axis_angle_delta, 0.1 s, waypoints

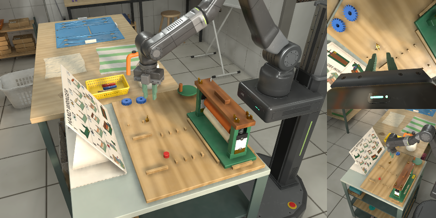R 649 -23 143, 0 0 -100, -80 60 0, 27. Base. Camera 873 911 741, -24 -79 -57, -95 30 -2

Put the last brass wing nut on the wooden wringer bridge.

position: 1.9 -0.6 -7.5; rotation: -0.02 0.00 -1.00 2.6
base: 0.0 0.0 0.0
